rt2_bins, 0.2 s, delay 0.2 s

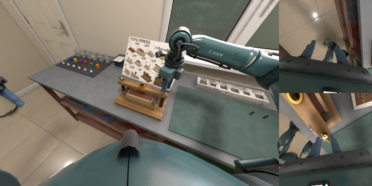R 425 -160 173, -1 0 -100, 66 -75 -1, 29. L 329 429 218, -1 -1 -100, 42 -91 0, 60. Base. Camera 110 -7 477, 69 -6 -72, -8 -100 0

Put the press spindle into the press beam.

0 119 96 132 128 128 133 99 128 128 128 128 128 128 117 128 128 128
